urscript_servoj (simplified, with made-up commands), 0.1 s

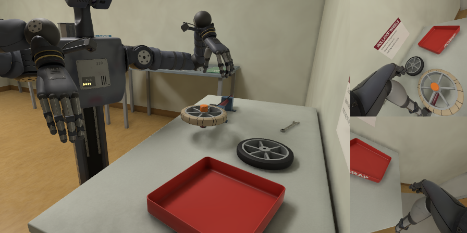R joints 116 47 -102 109 76 -74 65, 561 -180 222, 0 0 -100, 100 0 0, 96, tips 15 -12 123, 21 106 124, 4 106 125, -13 107 122, -28 104 102. L joints 6 81 35 126 86 -98 30, 390 398 264, 0 0 -100, -100 1 0, 96, tips 15 12 123, 21 -106 124, 4 -106 125, -13 -107 122, -28 -104 102. Torso joints 601. Base. Camera 1120 -264 434, -79 51 -35, 55 84 0
right: servoj([2.0216, 0.8259, -1.7732, 1.9046, 1.3245, -1.2922, 1.1275])
right: rq_move(0)
right: set_thumb([0.015, -0.012, 0.123])
right: set_index([0.021, 0.106, 0.124])
right: set_middle([0.004, 0.106, 0.125])
right: set_ring([-0.013, 0.107, 0.122])
right: set_little([-0.028, 0.104, 0.102])
left: servoj([0.1106, 1.4051, 0.6116, 2.1971, 1.4992, -1.7088, 0.5264])
left: rq_move(0)
left: set_thumb([0.015, 0.012, 0.123])
left: set_index([0.021, -0.106, 0.124])
left: set_middle([0.004, -0.106, 0.125])
left: set_ring([-0.013, -0.107, 0.122])
left: set_little([-0.028, -0.104, 0.102])
set_torso([0.601])
set_base([0.000, 0.000, 0.0000])

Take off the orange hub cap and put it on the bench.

left: servoj([0.1096, 1.4216, 0.5933, 2.1893, 1.5194, -1.6918, 0.4988])
set_base([0.000, 0.000, -0.0005])
